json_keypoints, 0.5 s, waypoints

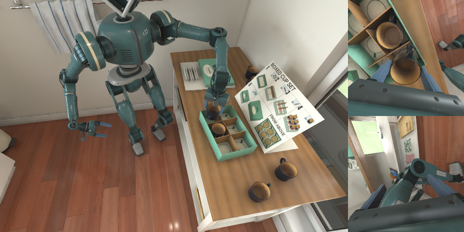R 105 -315 608, 40 77 -50, -17 -47 -86, 110. L 547 192 904, 1 0 -100, -91 -42 -1, 74. Base. Camera 918 -335 1616, -50 36 -78, 58 81 0
{"right": {"points": [56.5, -406.9, 667.6, 116.0, -284.1, 664.0, 94.0, -345.6, 551.6]}, "left": {"points": [545.9, 192.4, 1024.0, 503.8, 172.5, 903.7, 589.7, 211.7, 904.2]}, "base": [0.0, 0.0, 0.000]}

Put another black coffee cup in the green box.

{"right": {"points": [56.8, -407.0, 667.8, 116.2, -284.2, 664.2, 94.2, -345.7, 551.8]}, "left": {"points": [546.7, 192.9, 968.0, 510.6, 175.2, 848.1, 583.0, 209.0, 847.9]}, "base": [0.2, -0.2, 0.000]}
